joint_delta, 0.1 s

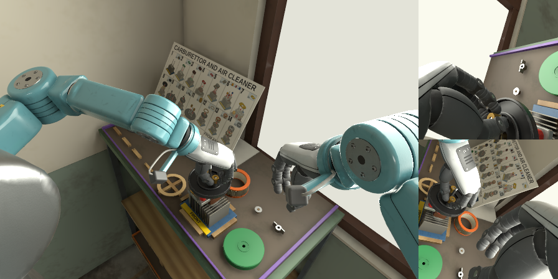R joints 142 63 -94 109 111 -76 9, 478 -239 265, 0 0 -100, 76 65 0, 22, tips 15 28 125, 24 65 125, 7 66 126. L joints 119 12 -87 98 73 -68 34, 522 -74 164, 22 11 -97, -58 81 -4, 7, tips 22 -38 123, 24 -59 124, 5 -60 124. Torso joints 196. Base. Camera 160 -263 620, 67 38 -64, 52 -85 4

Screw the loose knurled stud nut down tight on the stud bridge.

R500500500499500500499501t500500500i500500500m500500500 L539405469459446334796501t499499500i500499500m500499500 B500500500
